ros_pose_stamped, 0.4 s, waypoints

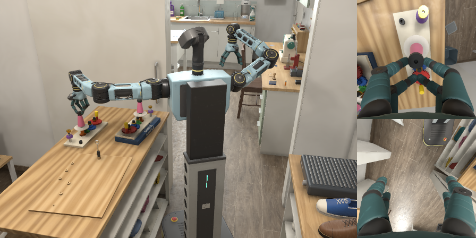R 393 -329 397, 0 0 -100, 0 100 0, 112, tips 19 -66 131, 19 66 131, -19 66 131, -19 -66 131. L 352 649 179, 0 0 -100, 59 81 -1, 25, tips 19 20 131, 19 -22 131, -19 -5 126, -19 8 126. Base. Camera -1524 479 979, 88 -21 -43, -23 -97 -1
right_pose: {position: {x: 0.3926, y: -0.3293, z: 0.3966}, orientation: {x: 0.000, y: -1.000, z: 0.001, w: 0.001}}
right_gripper: {position: 0.1117}
right_thumb: {thumb_x: 0.0186, thumb_y: -0.0659, thumb_z: 0.1311}
right_index: {index_x: 0.0186, index_y: 0.0657, index_z: 0.1312}
right_middle: {middle_x: -0.0186, middle_y: 0.0657, middle_z: 0.1312}
right_ring: {ring_x: -0.0186, ring_y: -0.0657, ring_z: 0.1312}
left_pose: {position: {x: 0.3524, y: 0.6490, z: 0.1788}, orientation: {x: -0.310, y: -0.951, z: 0.003, w: 0.001}}
left_gripper: {position: 0.0250}
left_thumb: {thumb_x: 0.0187, thumb_y: 0.0195, thumb_z: 0.1305}
left_index: {index_x: 0.0186, index_y: -0.0217, index_z: 0.1311}
left_middle: {middle_x: -0.0186, middle_y: -0.0046, middle_z: 0.1258}
left_ring: {ring_x: -0.0186, ring_y: 0.0076, ring_z: 0.1264}
base: {forward: 0.0000, left: 0.0000, turn_left: 0.000}

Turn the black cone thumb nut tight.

right_pose: {position: {x: 0.3921, y: -0.3297, z: 0.3966}, orientation: {x: 0.000, y: -1.000, z: 0.001, w: 0.001}}
left_pose: {position: {x: 0.3336, y: 0.6421, z: 0.1792}, orientation: {x: -0.760, y: -0.650, z: 0.002, w: 0.003}}
left_gripper: {position: 0.0101}
left_thumb: {thumb_x: 0.0186, thumb_y: 0.0066, thumb_z: 0.1265}
left_index: {index_x: 0.0186, index_y: 0.0004, index_z: 0.1231}
left_middle: {middle_x: -0.0186, middle_y: -0.0006, middle_z: 0.1240}
left_ring: {ring_x: -0.0186, ring_y: 0.0026, ring_z: 0.1244}
